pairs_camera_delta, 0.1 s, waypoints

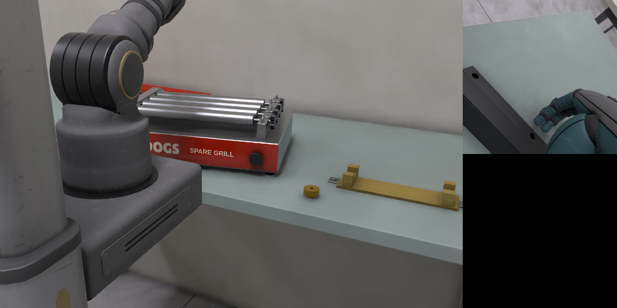R -319 -76 1196, 30 91 28, -92 21 32, 48, tips 13 9 105, 17 69 106, 4 70 105. Base. Camera 398, 1 -93 -36

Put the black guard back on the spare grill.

position x=+2 y=+5 z=+1 rotation rx=-0.2 ry=+0.6 rz=-0.1 thumb thumb_x=+0 thumb_y=+0 thumb_z=+0 index index_x=+0 index_y=+0 index_z=+0 middle middle_x=+0 middle_y=+0 middle_z=+0 | base forward=+0 left=+0 turn_left=+0.0
